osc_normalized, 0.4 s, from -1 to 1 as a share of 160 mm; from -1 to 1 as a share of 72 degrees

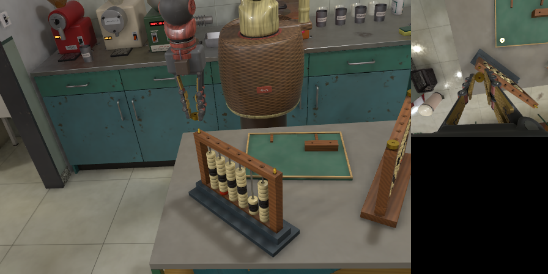R 684 -220 305, 0 1 -100, 14 99 1, 24. Base. Camera 1549 -79 781, -83 -12 -54, -6 99 -12

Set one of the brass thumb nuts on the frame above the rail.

[-0.016, -0.001, -0.031, 0.001, 0.001, 0.002, 0.78, 0.000, 0.000, 0.000]
